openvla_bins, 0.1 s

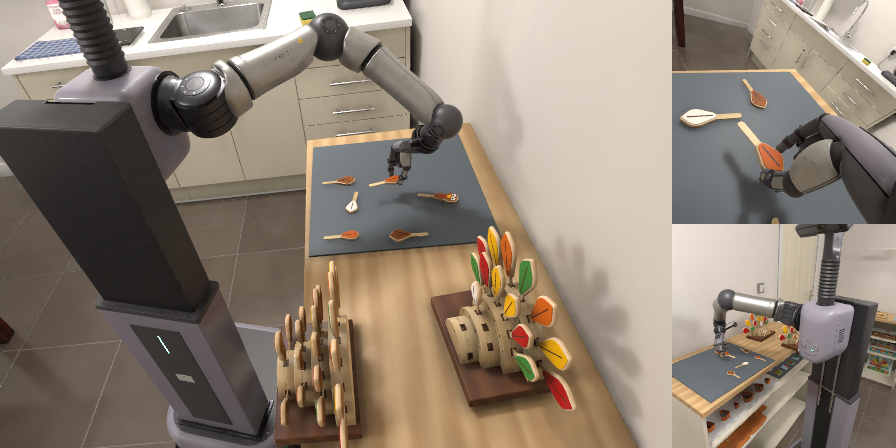R 144 -114 1079, -16 83 53, -42 -54 72, 15, tips 13 19 104, 13 57 105, 6 37 55, -9 35 49. Base. Camera 712, -11 -74 -67

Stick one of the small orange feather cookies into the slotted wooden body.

128 132 118 121 133 110 0 129 129 128 128 128 128 128 128 128 128 128 128 128 128 128
